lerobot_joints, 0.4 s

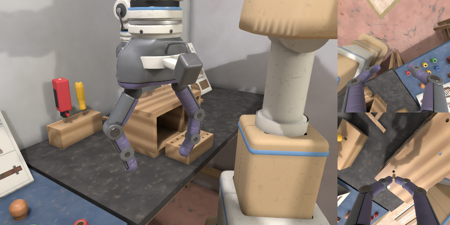R joints 88 13 -116 75 -64 5 -39, 431 -181 201, -1 0 -100, -98 -21 1, 2, tips 0 -10 145, 0 9 146. L joints 98 60 -114 127 -74 -7 7, 282 353 258, -1 0 -100, 85 52 -1, 62, tips 0 39 146, 0 -39 146. Torso joints 678. Base. Camera 246 652 430, 7 -93 -36, -100 -8 0
{"right_j1.pos": 88.4, "right_j2.pos": 13.4, "right_j3.pos": -115.7, "right_j4.pos": 74.8, "right_j5.pos": -64.1, "right_j6.pos": 5.4, "right_j7.pos": -39.1, "right_grip.pos": 2, "right_thumb_x.pos": 0.0, "right_thumb_y.pos": -10.0, "right_thumb_z.pos": 145.3, "right_index_x.pos": 0.0, "right_index_y.pos": 8.8, "right_index_z.pos": 145.7, "left_j1.pos": 98.1, "left_j2.pos": 59.6, "left_j3.pos": -114.1, "left_j4.pos": 127.2, "left_j5.pos": -74.2, "left_j6.pos": -6.8, "left_j7.pos": 7.4, "left_grip.pos": 49, "left_thumb_x.pos": 0.0, "left_thumb_y.pos": 39.3, "left_thumb_z.pos": 146.2, "left_index_x.pos": 0.0, "left_index_y.pos": -38.9, "left_index_z.pos": 146.4, "t1.pos": 678.3, "forward.pos": 0.0, "left.pos": 0.0, "turn_left.pos": 0.0}

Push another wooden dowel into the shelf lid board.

{"right_j1.pos": 87.9, "right_j2.pos": 13.4, "right_j3.pos": -116.0, "right_j4.pos": 74.6, "right_j5.pos": -63.7, "right_j6.pos": 4.8, "right_j7.pos": -39.2, "right_grip.pos": 0, "right_thumb_x.pos": 0.0, "right_thumb_y.pos": -1.1, "right_thumb_z.pos": 141.4, "right_index_x.pos": 0.0, "right_index_y.pos": -5.9, "right_index_z.pos": 138.9, "left_j1.pos": 98.1, "left_j2.pos": 59.5, "left_j3.pos": -114.1, "left_j4.pos": 127.1, "left_j5.pos": -74.2, "left_j6.pos": -6.7, "left_j7.pos": 7.4, "left_grip.pos": 49, "left_thumb_x.pos": 0.0, "left_thumb_y.pos": 39.8, "left_thumb_z.pos": 146.2, "left_index_x.pos": 0.0, "left_index_y.pos": -39.0, "left_index_z.pos": 147.1, "t1.pos": 678.4, "forward.pos": 0.0, "left.pos": 0.0, "turn_left.pos": 0.0}
